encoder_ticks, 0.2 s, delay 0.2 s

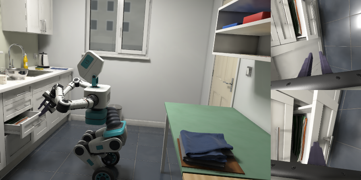R joints 104 15 -127 90 -131 52 11, 656 -80 572, 72 -1 -69, -69 0 -72, 0. L joints 105 69 -81 132 76 -85 -28, 470 264 754, 62 -1 -79, -79 1 -62, 24. Torso joints 23. Base. Camera -413 2005 1353, 5 -98 -20, -100 -6 7
3226,2215,603,3069,554,2642,2177,0,3242,2835,1123,3549,2909,1078,1729,24,23,0,0,2048

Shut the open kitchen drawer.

3182,2173,583,2934,496,2582,2184,0,3241,2835,1123,3549,2909,1078,1728,24,23,0,0,2048
